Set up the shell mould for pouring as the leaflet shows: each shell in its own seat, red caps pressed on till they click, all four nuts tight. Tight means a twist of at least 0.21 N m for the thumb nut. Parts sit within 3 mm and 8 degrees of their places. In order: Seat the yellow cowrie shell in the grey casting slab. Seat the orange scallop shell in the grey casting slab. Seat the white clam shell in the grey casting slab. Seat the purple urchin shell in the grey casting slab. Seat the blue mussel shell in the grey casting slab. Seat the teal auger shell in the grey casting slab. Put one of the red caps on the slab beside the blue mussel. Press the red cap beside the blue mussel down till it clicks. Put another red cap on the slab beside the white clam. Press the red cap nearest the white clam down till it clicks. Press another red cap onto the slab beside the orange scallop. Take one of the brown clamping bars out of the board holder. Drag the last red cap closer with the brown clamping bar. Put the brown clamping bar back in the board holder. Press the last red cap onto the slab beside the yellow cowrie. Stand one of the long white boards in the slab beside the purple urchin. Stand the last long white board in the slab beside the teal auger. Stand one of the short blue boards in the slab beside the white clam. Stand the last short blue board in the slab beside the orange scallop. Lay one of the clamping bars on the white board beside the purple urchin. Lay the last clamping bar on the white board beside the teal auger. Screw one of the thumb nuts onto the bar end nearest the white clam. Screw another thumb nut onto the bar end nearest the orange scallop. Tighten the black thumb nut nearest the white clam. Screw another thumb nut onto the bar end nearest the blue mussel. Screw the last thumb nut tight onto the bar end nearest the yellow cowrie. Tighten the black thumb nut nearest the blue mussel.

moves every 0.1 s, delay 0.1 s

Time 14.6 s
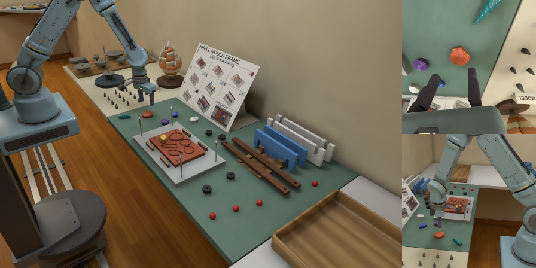C533 R431651542500600500420500560056e390529530

R500529502
R500528500500501500500
R500523500
R500516500
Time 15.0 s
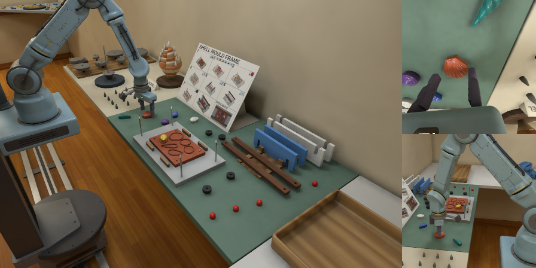C533 R431663542499600500423499563056e397536533

R500507500
R500502500
hold
R500500500500500500460
R500500500500500500460
R500500500500500500460
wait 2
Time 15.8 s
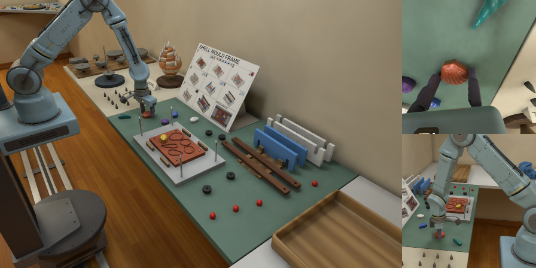C533 R431666542499600500423500564056e400539534

hold
R500500500500500500460
R500500500500500500490
R500500500500500500490
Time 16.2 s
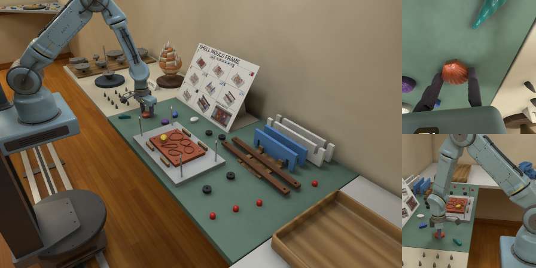C533 R431666542499600500423500564049e400539534

R500500500500500500490
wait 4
R500491500
R502481498
R508471488500502500500
R517467476500504500500
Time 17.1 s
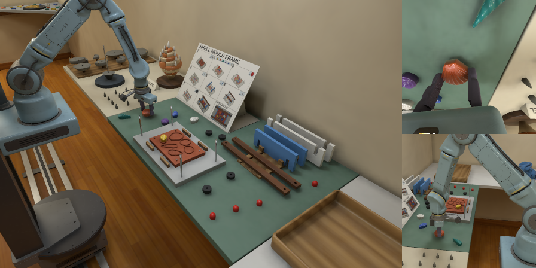C533 R431662542500600500423500563048e398537533

R526475462500505500500
R534488452500506500500
R538497447500507500500e516510473
R538499446499508500500
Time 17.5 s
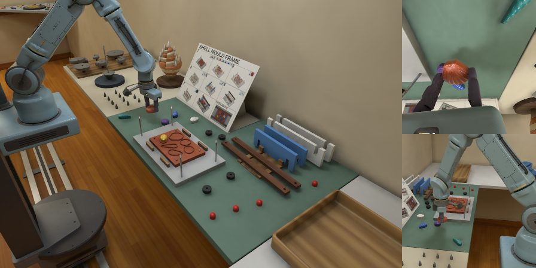C533 R442652527499600500428499569048e396533522

R537500447499508499500
R537500446500507499500
R536500448500507500500
R533500453500507500500
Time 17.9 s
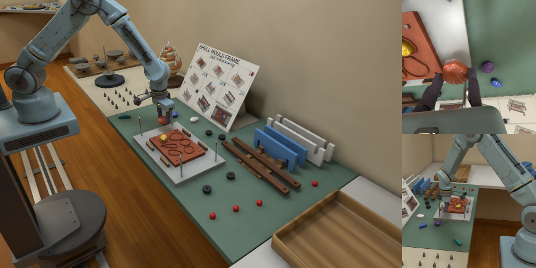C533 R458652503500600500436500577048e404539510

R526500463500505499500
R516500476500503499500
R507500490
R502500498499501500500
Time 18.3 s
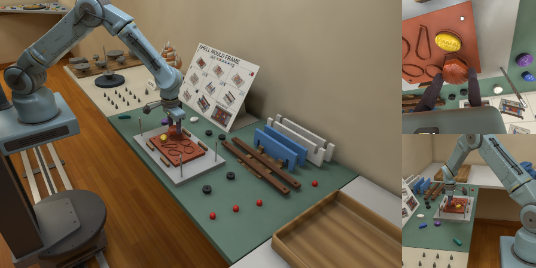C533 R470652487500600500442500581048e409546501

hold
hold
R501505501
R501510502
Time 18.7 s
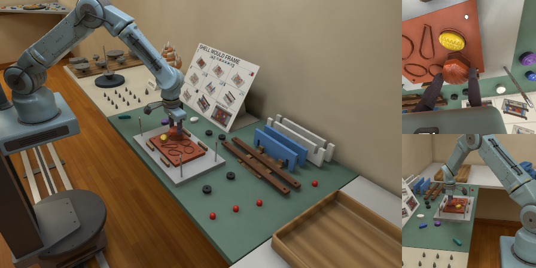C533 R470652486500600499443501582048e410547501

R501512502500500499500
R500510501
R500508500
R500506500
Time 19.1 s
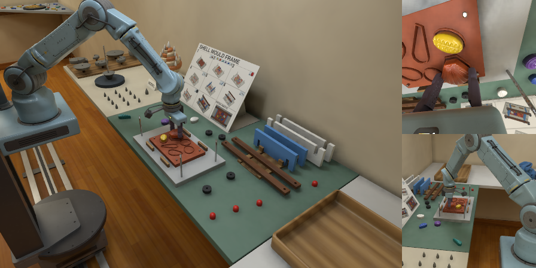C533 R470656487501600499443501582048e411549501

hold
hold
R500501500500500500510
R500501500500500500504
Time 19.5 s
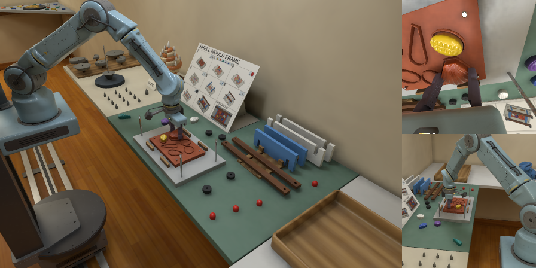C533 R470657487501600499443501582048e412550501

hold
hold
R500498500
R500488500
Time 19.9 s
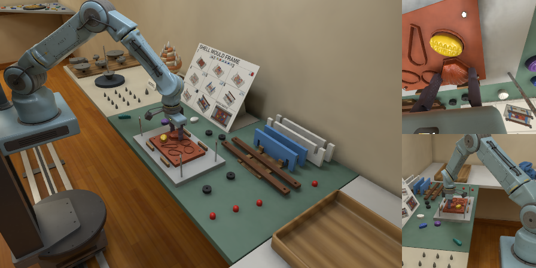C533 R470658487501600499443501582053e412550501

R500479502
R504482509500501500500
R509492520500502501496
R516498534500504501500
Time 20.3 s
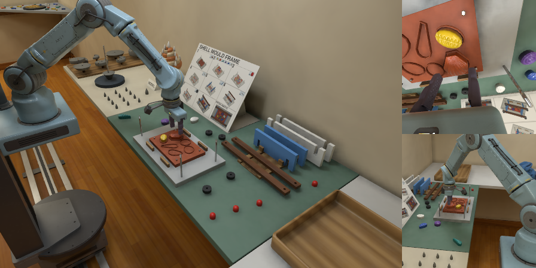C533 R471651489501600499443501582053e410547502

R520499546500507500491
R523500552500508500500
R524500554501508500495
R524501553501507500500
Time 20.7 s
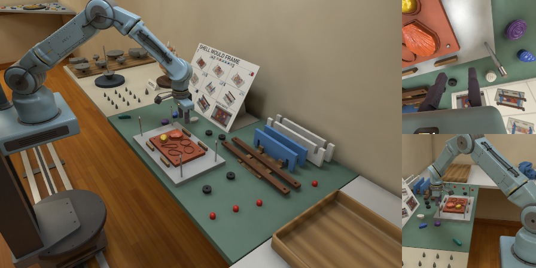C533 R479650507500600499451501587043e413551514

R522500549500507500500
R516500537500505500500
R510500523500503500500
R505500510
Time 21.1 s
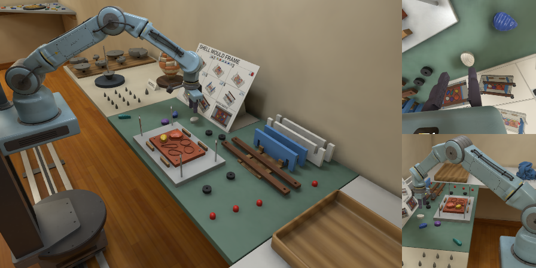C533 R488651528500600500460500591038e416559526

hold
hold
hold
R499502499501494500500
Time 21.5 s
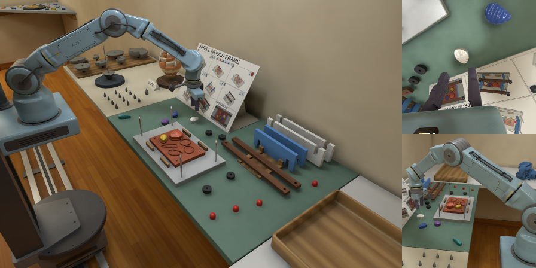C533 R489651531500600500461500592038e417561527

R497504498501487500500
R495507498500480500500
R495508499500478500500
R497511499500484500500
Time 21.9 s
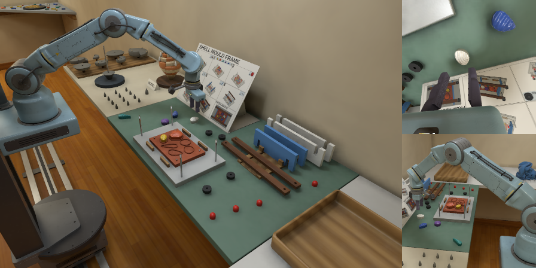C533 R488652530500600500445500584038e417561525

R498515499500493500500
R499522500
R500526500
R500522500
